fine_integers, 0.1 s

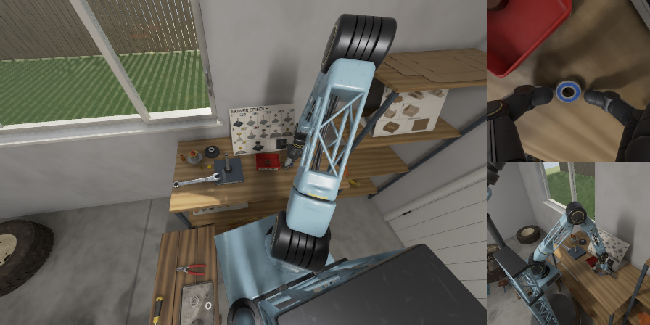R 500 -312 12, 1 0 -100, 49 -87 1, 43, tips 0 -35 158, 30 125 157, 0 32 160, -30 125 157. Camera 10 179 854, 57 -20 -80, -33 -94 0
49974,-31172,1205,30354,7904,64,4317,0,-3458,15786,3034,12470,15683,0,3189,15995,-3034,12453,15678

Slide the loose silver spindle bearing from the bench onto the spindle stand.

49972,-31172,1211,30354,7903,65,3579,0,-3058,15786,3034,12453,15658,0,2689,15995,-3034,12520,15670
